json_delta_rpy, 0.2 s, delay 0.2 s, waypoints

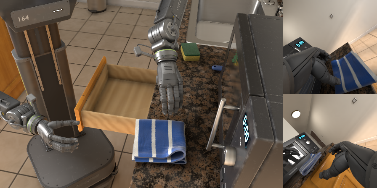R 479 -68 924, 44 89 -6, 89 -44 9, 66, tips 13 0 105, 18 78 106, 4 79 105, -11 79 102, -23 80 90. L 607 160 1026, 27 -12 -96, -84 46 -29, 65, tips 12 0 104, 18 -78 105, 3 -78 105, -11 -79 102, -24 -80 90. Camera 1014 -197 1545, -61 42 -67, 55 83 2

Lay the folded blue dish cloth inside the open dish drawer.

{"right": {"position": {"x": 26.5, "y": 14.6, "z": 1.9}, "rotation": {"roll": -9.1, "pitch": -8.4, "yaw": 1.2}, "thumb": {"thumb_x": 0.1, "thumb_y": -0.4, "thumb_z": 0.1}, "index": {"index_x": 0.0, "index_y": -0.8, "index_z": 0.0}, "middle": {"middle_x": 0.0, "middle_y": -0.2, "middle_z": 0.0}, "ring": {"ring_x": 0.0, "ring_y": -0.2, "ring_z": 0.0}, "little": {"little_x": 0.0, "little_y": -0.1, "little_z": 0.1}}, "left": {"position": {"x": -25.2, "y": -20.8, "z": -6.0}, "rotation": {"roll": -3.7, "pitch": -8.3, "yaw": 9.4}, "thumb": {"thumb_x": 0.1, "thumb_y": -0.1, "thumb_z": 0.0}, "index": {"index_x": 0.0, "index_y": -0.5, "index_z": -0.1}, "middle": {"middle_x": 0.1, "middle_y": -0.4, "middle_z": 0.0}, "ring": {"ring_x": 0.0, "ring_y": -0.2, "ring_z": 0.0}, "little": {"little_x": 0.2, "little_y": 0.9, "little_z": 0.2}}}
